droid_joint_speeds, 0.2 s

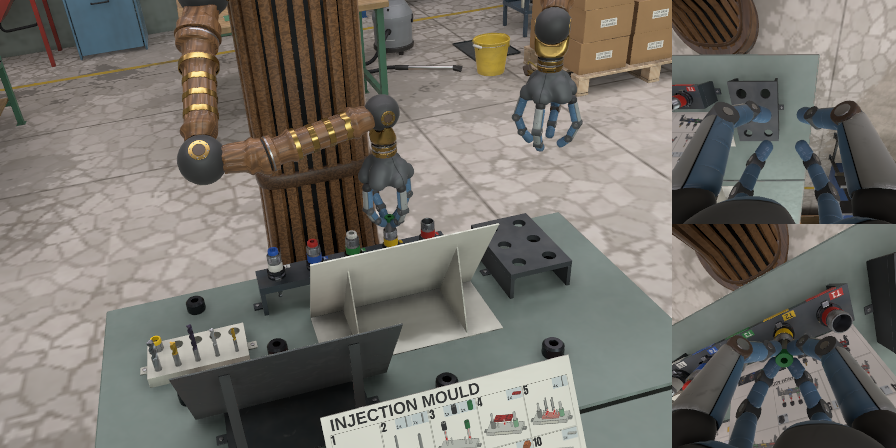R joints 20 53 -100 115 52 -97 76, 415 99 1004, 0 1 -100, 94 35 0, 19, tips 0 -19 178, 19 0 178, 0 20 178, -19 0 178. L joints 94 106 -120 131 83 -57 -10, 397 520 1128, 1 0 -100, -71 71 0, 58, tips 0 39 179, 39 0 179, 0 -38 179, -39 0 178. Torso joints 559. Base. Camera 1788 -273 1884, -84 14 -53, 23 97 -10

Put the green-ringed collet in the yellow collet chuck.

[0.02, -0.05, -0.10, -0.10, -0.09, 0.12, -0.05, 0.98, 0.000, -0.010, 0.007, 0.018, -0.001, 0.013, 0.001, 0.017, 0.015, -0.015, 0.002, 0.012, 0.00, 0.00, 0.00, 0.00, 0.00, 0.00, 0.00, 0.71, 0.000, 0.000, 0.000, 0.000, 0.000, 0.000, 0.000, 0.000, 0.000, 0.000, 0.000, 0.000, 0.000, 0.000, 0.000, 0.00]
